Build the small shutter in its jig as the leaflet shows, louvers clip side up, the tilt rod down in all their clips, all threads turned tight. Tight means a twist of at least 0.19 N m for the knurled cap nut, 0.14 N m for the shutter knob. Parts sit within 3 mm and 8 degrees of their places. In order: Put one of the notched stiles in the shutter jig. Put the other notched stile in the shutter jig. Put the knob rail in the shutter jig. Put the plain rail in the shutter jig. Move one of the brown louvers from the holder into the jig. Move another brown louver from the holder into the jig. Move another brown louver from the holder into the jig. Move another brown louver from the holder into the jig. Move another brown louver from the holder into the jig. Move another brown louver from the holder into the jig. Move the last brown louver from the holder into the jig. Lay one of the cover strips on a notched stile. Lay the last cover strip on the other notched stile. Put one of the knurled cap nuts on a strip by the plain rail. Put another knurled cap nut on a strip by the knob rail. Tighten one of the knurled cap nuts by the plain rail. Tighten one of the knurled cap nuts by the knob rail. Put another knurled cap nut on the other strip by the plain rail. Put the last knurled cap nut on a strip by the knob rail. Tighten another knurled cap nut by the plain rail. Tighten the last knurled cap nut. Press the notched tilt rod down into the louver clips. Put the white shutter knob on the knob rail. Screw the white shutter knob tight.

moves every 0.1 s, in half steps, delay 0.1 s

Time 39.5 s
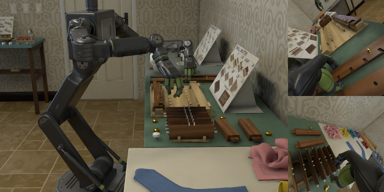C518 R525608603500600500556501417031t515524624i524570625m506570625r490540567l479539559e436560603 L565643795501600501500499600048t515484624i524422625m507422626r490459566l478461559e495595830

hold
hold
Lt500495500i500505500m500505500
hold
Lt500495500i500505500m500505500
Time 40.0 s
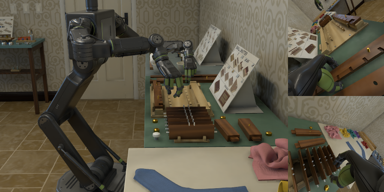C518 R525608602500600500556501417031t515524624i524570625m506570625r490540567l479539559e436560603 L565644795501600501500499600041t516481624i524426625m507426626r490459566l478461559e495595830

Lt499496500i500505500m500506500
Lt499500500i499500500m500501500
Lt500489498i499505499m499505498r500500499l500500499
Lt502477494i499510497m499510496r500500497l501499498
Lt503468490i498515496m499515495l501499497
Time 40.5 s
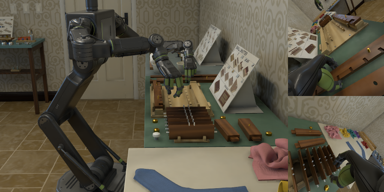C518 R525608602500600500556501417031t515524624i524570625m506570625r490540567l479539559e436560603 L565644795501600501500499600036t515479624i524428625m506428625r490460565l478461559e495595830

L497490500t503470490r500500497
L497476500t503469490i498516496m500516495r500500497l500500498
L498454501t503470490l500500498
L500430500r500500497l500499498
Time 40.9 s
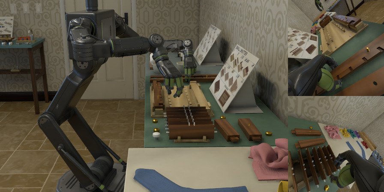C518 R525608603500600500556501417031t515524624i524570625m506570625r490540567l479539559e436560603 L565639795501600501500499600034t515478624i523429625m507429625r490460561l479460555e495594831

L501412492500496500500
L505406478500490500500r500499497l500499498
L511426460501482502500
L518462439503472500500
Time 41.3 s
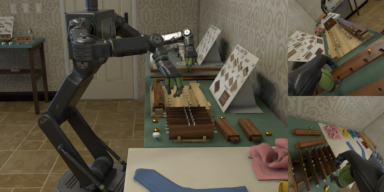C518 R525607603500600500556500417031t515524624i524570625m506570625r490540567l479539559e436560603 L567621791500600501493499600034t515477624i523429625m507429625r490459558l478459553e498590832

L524486424503464500500r500499498l500499498
L525494423503462500500
L525496426503464500500
L524498424503464500500
